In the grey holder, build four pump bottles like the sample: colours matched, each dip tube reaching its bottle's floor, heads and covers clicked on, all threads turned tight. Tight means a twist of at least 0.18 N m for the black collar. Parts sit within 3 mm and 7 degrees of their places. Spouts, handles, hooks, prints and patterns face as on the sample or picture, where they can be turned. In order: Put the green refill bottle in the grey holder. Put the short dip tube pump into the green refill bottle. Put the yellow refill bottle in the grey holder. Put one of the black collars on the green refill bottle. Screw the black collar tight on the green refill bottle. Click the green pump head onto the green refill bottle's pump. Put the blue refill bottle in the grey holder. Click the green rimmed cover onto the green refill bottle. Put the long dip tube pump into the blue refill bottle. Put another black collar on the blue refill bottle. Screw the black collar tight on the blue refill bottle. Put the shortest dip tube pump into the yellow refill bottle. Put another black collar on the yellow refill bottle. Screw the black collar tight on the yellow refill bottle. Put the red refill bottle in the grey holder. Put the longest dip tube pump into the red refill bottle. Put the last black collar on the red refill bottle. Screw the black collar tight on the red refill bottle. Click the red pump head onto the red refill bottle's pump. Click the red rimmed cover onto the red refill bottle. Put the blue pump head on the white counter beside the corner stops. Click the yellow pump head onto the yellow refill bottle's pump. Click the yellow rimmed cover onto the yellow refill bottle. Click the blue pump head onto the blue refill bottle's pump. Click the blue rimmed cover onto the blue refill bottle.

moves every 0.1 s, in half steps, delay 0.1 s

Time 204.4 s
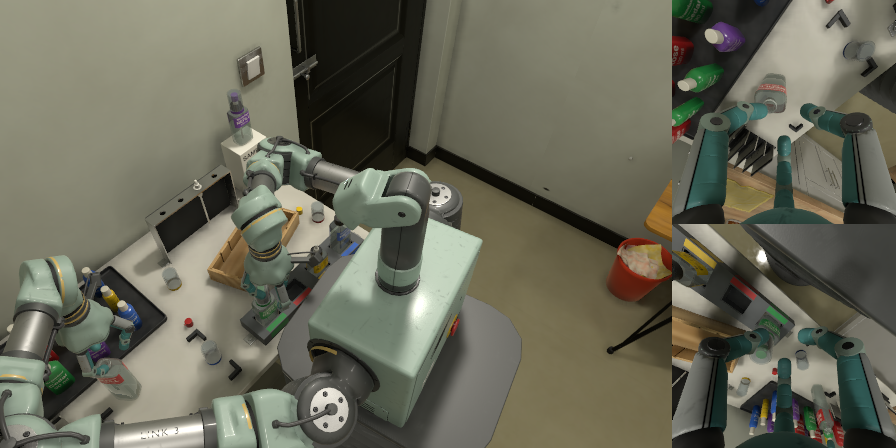C550 R464718388500600500452500413039t500472647i524513647m477514646e466685452 L386717354501600500584500554044t500530647i526485647m474485646e408649288

hold
L501500502
hold
hold
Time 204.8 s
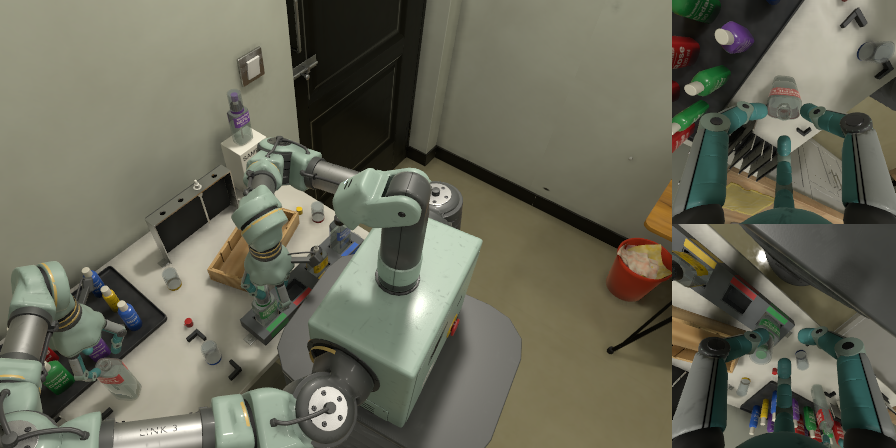C550 R464717388500600500452500412039t500472647i524513647m477514646e466685452 L382720354500600500584500554044t500530647i526485647m474485646e407651289

hold
L504512498t500495500i496502500m504502500
L506526498
L505536496t500495500i496502500
L504532498t500495500i496502500m504502500
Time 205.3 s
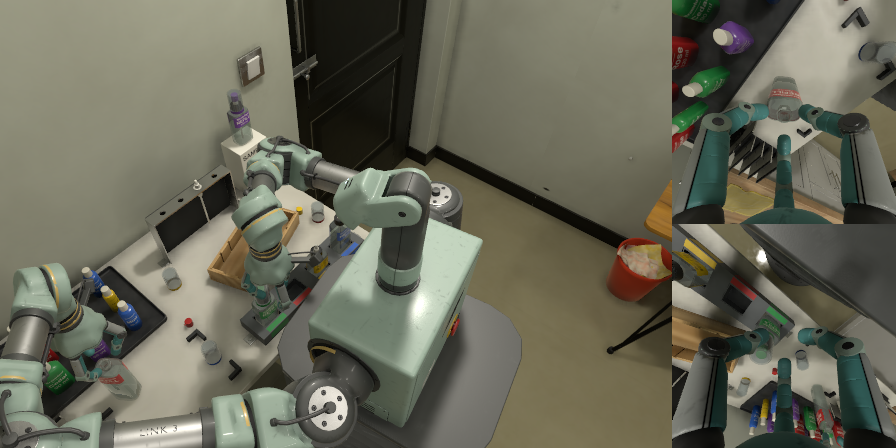C550 R464717388500600500452500412039t500472647i524513647m477514646e466685452 L382722354500600500584500554038t500526647i524486647m477487646e407652289

L504520498t500495500i496502500m504502500
L504508500t500495500i496502500m504502500
Lt500495500i496502500m504502500
Lt500495500i496502500m504502500
